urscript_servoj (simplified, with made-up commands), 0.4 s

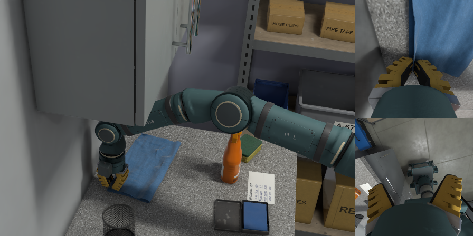R joints -43 37 -9 104 -14 52 44, 459 75 248, 0 0 -100, 0 -100 0, 87. L joints 78 58 -22 44 20 61 -96, 110 849 22, 0 0 -100, -4 -100 0, 1. Torso joints 184. Camera -905 384 1058, 78 22 -59, 31 -95 5
right: servoj([-0.7452, 0.6381, -0.1639, 1.8113, -0.2397, 0.9149, 0.7707])
right: rq_move(1)
left: servoj([1.3573, 1.0172, -0.3881, 0.7603, 0.3551, 1.0588, -1.6736])
left: rq_move(253)
set_torso([0.184])

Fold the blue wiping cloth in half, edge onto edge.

left: servoj([1.3496, 0.9690, -0.3842, 0.8701, 0.3548, 1.0023, -1.7015])
left: rq_move(252)
